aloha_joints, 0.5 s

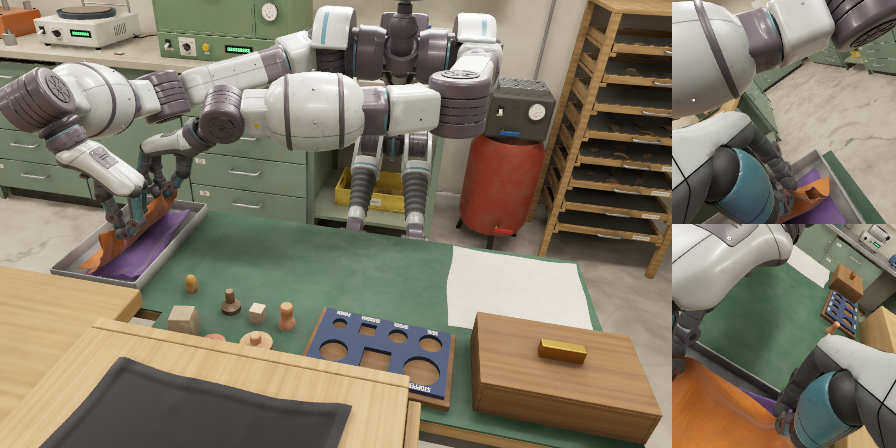R joints 109 53 -51 67 98 -100 -72, 814 -475 92, -1 -14 -99, 7 99 -14, 0, tips 20 55 151, 29 68 154, 6 65 152. L joints 129 -6 -93 73 111 -40 -24, 660 -464 90, 0 -23 -97, 8 97 -23, 0, tips 21 -54 151, 33 -68 153, 6 -68 153. Torso joints 271. Camera 1501 22 576, -84 -11 -53, -15 99 3
[2.249, -0.109, -1.619, 1.272, 1.932, -0.695, -0.422, 0.00, 0.021, -0.054, 0.151, 0.033, -0.068, 0.153, 0.006, -0.068, 0.153, 1.904, 0.922, -0.894, 1.161, 1.716, -1.752, -1.251, 0.00, 0.020, 0.055, 0.151, 0.029, 0.068, 0.154, 0.006, 0.065, 0.152, 0.271]

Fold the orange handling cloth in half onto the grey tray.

[2.305, -0.115, -1.593, 1.262, 1.963, -0.739, -0.404, 0.00, 0.026, -0.082, 0.137, 0.029, -0.049, 0.145, 0.007, -0.058, 0.148, 1.964, 0.908, -0.882, 1.137, 1.717, -1.818, -1.226, 0.00, 0.026, 0.084, 0.136, 0.029, 0.045, 0.144, 0.007, 0.057, 0.149, 0.272]
